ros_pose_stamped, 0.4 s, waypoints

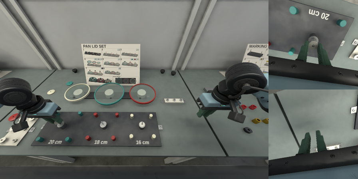R 380 -311 127, 0 0 -100, 1 100 0, 16. L 373 379 78, 0 0 -100, 1 100 0, 25. Base. Head 0 46. Camera 179 0 496, 70 0 -72, 0 -100 0
right_pose: {position: {x: 0.3803, y: -0.3105, z: 0.1266}, orientation: {x: 0.004, y: 1.000, z: 0.000, w: 0.001}}
right_gripper: {position: 0.0164}
left_pose: {position: {x: 0.3728, y: 0.3790, z: 0.0783}, orientation: {x: -0.003, y: -1.000, z: -0.001, w: 0.002}}
left_gripper: {position: 0.0249}
base: {forward: 0.0000, left: 0.0000, turn_left: 0.000}
head: {pan: -0.001, tilt: 0.802}

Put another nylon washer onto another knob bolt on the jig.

right_pose: {position: {x: 0.3803, y: -0.3105, z: 0.1265}, orientation: {x: 0.004, y: 1.000, z: 0.000, w: 0.001}}
left_pose: {position: {x: 0.3727, y: 0.3788, z: 0.0532}, orientation: {x: -0.004, y: -1.000, z: -0.001, w: 0.001}}
left_gripper: {position: 0.0000}
base: {forward: 0.0001, left: 0.0001, turn_left: 0.000}
